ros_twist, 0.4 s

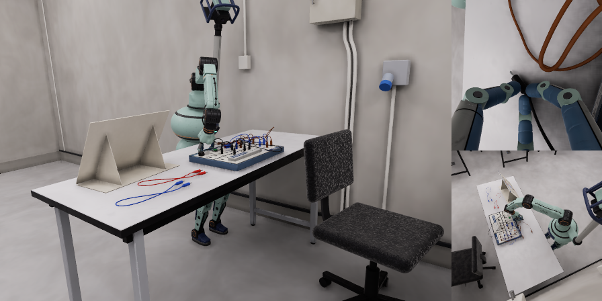R 300 -347 765, -52 24 -82, 74 -34 -58, 8, tips 0 -18 147, 9 2 144, -8 2 143. Base. Camera 1503 -1619 1174, -62 75 -23, 78 63 -3

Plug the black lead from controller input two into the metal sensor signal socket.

twist: {linear: {x: 0.011, y: 0.007, z: 0.092}, angular: {x: 0.13, y: -0.17, z: 0.01}}
gripper: {position: 0.000}
thumb: {thumb_x: 0.000, thumb_y: 0.000, thumb_z: 0.000}
index: {index_x: 0.000, index_y: 0.000, index_z: 0.000}
middle: {middle_x: 0.000, middle_y: 0.000, middle_z: 0.000}
cmd_vel: {linear: {x: 0.000, y: 0.000}, angular: {z: 0.000}}
